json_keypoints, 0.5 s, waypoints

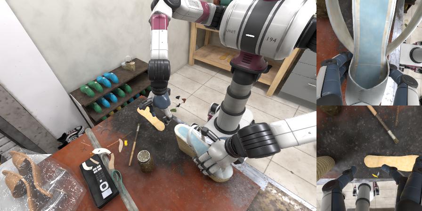R 622 -123 70, 10 0 -99, 0 -100 0, 59, tips 0 -39 145, 23 103 129, 0 38 146, -23 102 129. L 622 117 44, 3 -45 -89, -100 -6 0, 67, tips 0 43 144, 23 -38 146, 0 -43 146, -23 -49 147. Camera 907 217 594, -45 -54 -71, -70 71 -9
{"right": {"points": [609.5, -123.1, 189.9, 621.9, -83.2, 70.6, 621.8, -162.6, 70.4], "thumb": [0.0, -39.1, 144.8], "index": [23.0, 102.9, 129.0], "middle": [0.0, 38.0, 146.3], "ring": [-23.0, 102.3, 129.3]}, "left": {"points": [619.2, 171.6, 150.4, 578.8, 114.5, 43.5, 666.1, 119.6, 43.6], "thumb": [0.0, 42.5, 144.4], "index": [23.0, -37.8, 146.5], "middle": [0.0, -42.7, 146.5], "ring": [-23.0, -48.7, 146.5]}}

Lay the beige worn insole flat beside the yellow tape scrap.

{"right": {"points": [571.1, -139.2, 284.8, 583.1, -98.9, 165.5, 583.0, -179.2, 165.4], "thumb": [0.0, -39.4, 144.8], "index": [23.0, 102.5, 129.3], "middle": [0.0, 38.3, 146.3], "ring": [-23.0, 101.6, 129.9]}, "left": {"points": [616.4, 212.7, 161.3, 603.8, 148.6, 54.3, 670.7, 176.6, 54.2], "thumb": [0.0, 9.1, 135.7], "index": [23.0, -15.9, 141.7], "middle": [0.0, -20.8, 143.5], "ring": [-23.0, -26.9, 144.6]}}
